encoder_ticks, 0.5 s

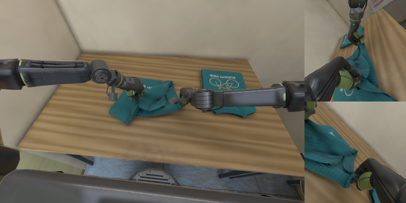R joints 88 38 -117 114 -150 59 -88, 481 -110 90, 6 0 -100, 98 18 6, 0, tips 16 42 124, 17 58 125, 3 49 126, -13 47 122, -27 49 110. L joints 91 51 -109 111 85 -34 -5, 452 116 142, 5 -1 -100, -43 90 -3, 0, tips 15 -36 125, 22 -51 126, 7 -52 126, -12 -47 122, -28 -49 109. Torso joints 469. Base. Head 6 54. Camera 96 8 627, 58 6 -82, 10 -100 0
3045,2481,719,3346,344,2715,1043,0,16,42,124,17,58,125,3,49,126,-13,47,122,-27,49,110,3087,2625,802,3310,3016,1666,1990,0,15,-36,125,22,-51,126,7,-52,126,-12,-47,122,-28,-49,109,469,0,0,2048,2112,2667

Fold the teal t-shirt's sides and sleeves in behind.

3160,2576,728,3399,422,2693,954,0,21,81,99,20,36,115,5,35,118,-13,47,122,-27,49,110,3171,2704,842,3303,3090,1596,1939,0,22,-83,98,18,-24,112,5,-37,118,-12,-47,122,-28,-49,109,468,0,0,2048,2112,2667
